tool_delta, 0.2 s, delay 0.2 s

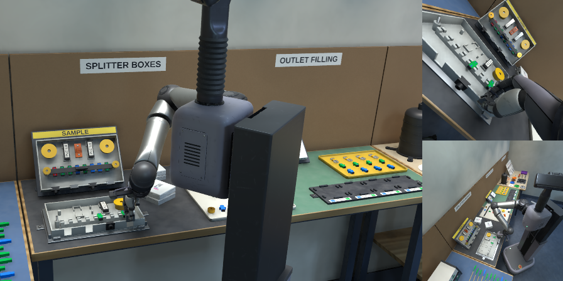R -189 806 1460, -1 100 1, -35 -1 94, 6, tips 13 30 104, 20 48 105, 5 49 105, -8 36 47. Base. Camera 857, 2 36 93, 100 -6 0

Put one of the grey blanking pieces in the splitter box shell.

R501499501500500500494t501511496i499493498m499494497r500500500 B500500500
